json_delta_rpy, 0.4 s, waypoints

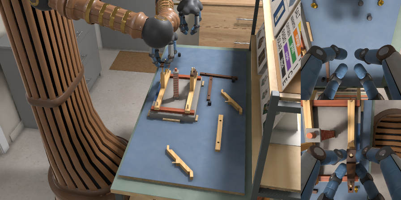R 462 20 203, 0 -26 -97, -71 68 -18, 25, tips 0 -22 178, 23 2 178, 1 23 178, -22 -1 178. L 542 343 221, 0 0 -100, -71 70 0, 27, tips 0 24 179, 24 0 179, 0 -23 179, -23 0 179. Base. Camera 759 -1334 1052, -21 76 -61, 97 22 -5

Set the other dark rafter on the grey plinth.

{"right": {"position": {"x": 0.3, "y": -0.3, "z": -10.9}, "grip": 0.05, "thumb": {"thumb_x": 0.0, "thumb_y": 5.1, "thumb_z": -2.0}, "index": {"index_x": -7.9, "index_y": -5.8, "index_z": -3.9}, "middle": {"middle_x": -4.9, "middle_y": -8.0, "middle_z": -4.0}, "ring": {"ring_x": 6.1, "ring_y": 5.7, "ring_z": -3.0}}, "left": {"thumb": {"thumb_x": 0.0, "thumb_y": 0.2, "thumb_z": 0.5}, "index": {"index_x": 0.3, "index_y": 0.0, "index_z": 0.3}, "middle": {"middle_x": 0.0, "middle_y": -0.4, "middle_z": 0.2}, "ring": {"ring_x": -0.3, "ring_y": 0.0, "ring_z": 0.4}}}
